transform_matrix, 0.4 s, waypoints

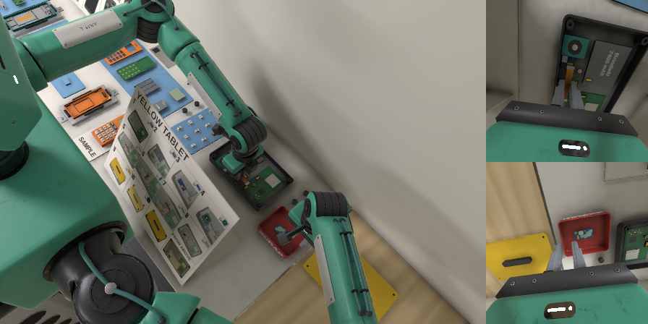R 476 -354 80, -1 0 -100, 0 100 0, 20. L 492 -102 41, 0 0 -100, 100 1 0, 11. Base. Camera 114 -391 948, 40 30 -87, 74 -66 11
right matrix: -1.000 0.004 -0.011 0.476 0.004 1.000 0.002 -0.354 0.011 0.002 -1.000 0.080; gripper: 0.020
left matrix: -0.008 1.000 -0.001 0.492 1.000 0.008 -0.004 -0.102 -0.004 -0.001 -1.000 0.041; gripper: 0.011
base: 0.000 0.000 0.000

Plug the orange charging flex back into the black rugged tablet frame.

right matrix: -1.000 -0.003 -0.008 0.477 -0.003 1.000 -0.002 -0.354 0.008 -0.002 -1.000 0.080
left matrix: -0.007 1.000 -0.001 0.492 1.000 0.007 -0.004 -0.103 -0.004 -0.001 -1.000 0.021; gripper: 0.000
